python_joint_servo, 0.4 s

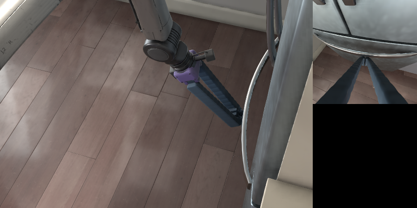R joints 62 62 102 -117 22 -9, 309 -822 638, -10 -53 -84, -89 43 -16, 0. Torso joints 143. Camera -577 -310 1903, 61 -18 -77, -31 -95 -2
arm.servo_j([1.086, 1.086, 1.780, -2.047, 0.384, -0.166])
arm.gripper.move(0.000)
torso.move(0.143)

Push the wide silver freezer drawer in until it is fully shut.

arm.servo_j([1.099, 1.090, 1.766, -2.045, 0.383, -0.177])
